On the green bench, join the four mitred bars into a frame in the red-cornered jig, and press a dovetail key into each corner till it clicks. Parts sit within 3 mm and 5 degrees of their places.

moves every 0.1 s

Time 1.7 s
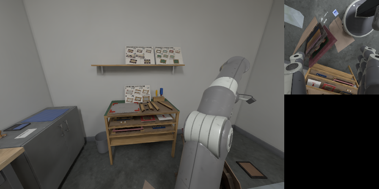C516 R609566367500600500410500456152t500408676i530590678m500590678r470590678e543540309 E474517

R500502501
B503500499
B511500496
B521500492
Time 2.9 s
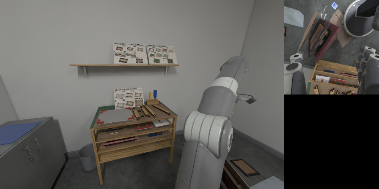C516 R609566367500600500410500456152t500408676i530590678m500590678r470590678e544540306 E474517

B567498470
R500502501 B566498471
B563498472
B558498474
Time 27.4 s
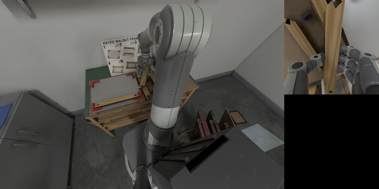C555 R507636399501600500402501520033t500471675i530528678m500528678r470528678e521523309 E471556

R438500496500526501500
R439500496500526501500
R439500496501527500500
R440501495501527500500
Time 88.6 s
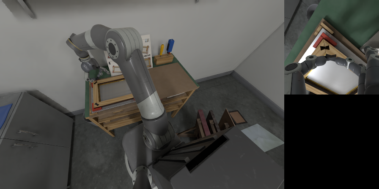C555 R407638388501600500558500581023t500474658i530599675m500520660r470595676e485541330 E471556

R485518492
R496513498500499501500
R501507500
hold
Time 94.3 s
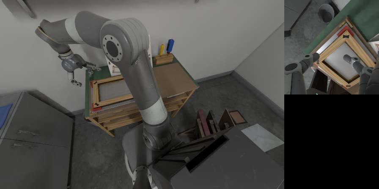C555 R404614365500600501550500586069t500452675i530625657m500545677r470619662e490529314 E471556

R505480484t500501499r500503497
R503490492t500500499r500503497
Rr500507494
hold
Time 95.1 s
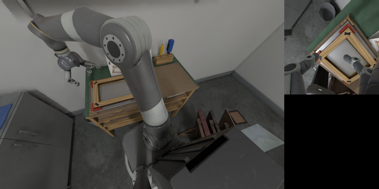C555 R405609361500600500550500586070t500452675i530625657m500545677r470625657e492527310 E471556

hold
hold
hold
hold
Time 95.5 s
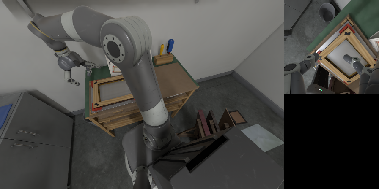C555 R405609361500600500550500586070t500452675i530625657m500545677r470625657e492528310 E471556

hold
hold
hold
hold
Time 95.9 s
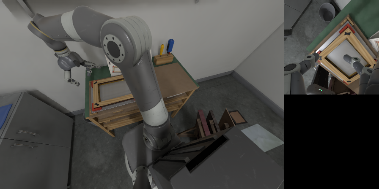C555 R405609361500600500550500586070t500452675i530625657m500545677r470625657e492528310 E471556

done
